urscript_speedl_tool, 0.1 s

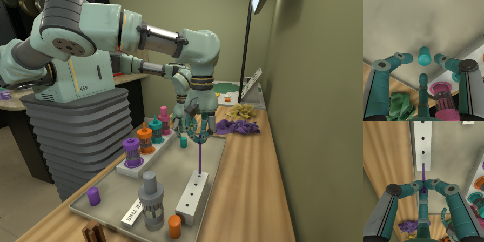R 52 243 441, 0 100 0, -61 0 79, 2, tips 0 -8 145, 9 5 146, -8 5 146. L 5 353 692, 0 100 0, -63 0 -77, 45, tips 0 31 146, 27 -15 147, -26 -15 147. Base. Camera 431, -1 39 92, 100 2 0

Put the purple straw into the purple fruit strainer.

speedl(in_tool([0.057, 0.118, -0.097, 0.01, 0.04, -0.21]), a=5) # right
rq_move(255) # right
set_thumb([0.000, 0.000, 0.000]) # right
set_index([0.000, 0.000, 0.000]) # right
set_middle([0.000, 0.000, 0.000]) # right
speedl(in_tool([0.000, 0.000, 0.000, 0.00, 0.00, 0.00]), a=5) # left
rq_move(175) # left
set_thumb([0.000, 0.000, 0.000]) # left
set_index([0.000, 0.000, 0.000]) # left
set_middle([0.000, 0.000, 0.000]) # left
set_base([0.000, 0.000, 0.00])
